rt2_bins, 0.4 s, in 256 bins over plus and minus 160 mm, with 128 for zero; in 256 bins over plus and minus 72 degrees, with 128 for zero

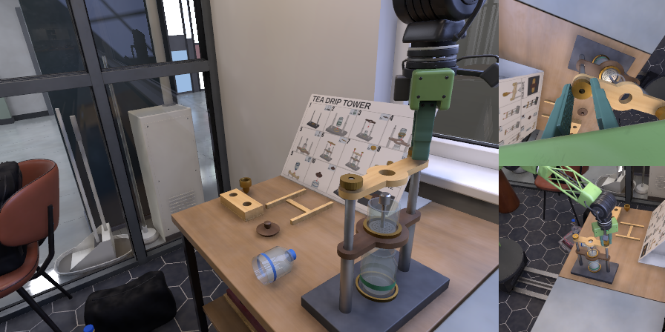R 1104 -204 252, 0 -1 -100, -83 -55 0, 28. Base. Camera 625 -454 445, 49 79 -37, 83 -55 -8

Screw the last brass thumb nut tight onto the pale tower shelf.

0 128 129 128 128 128 65 200 128 128 128
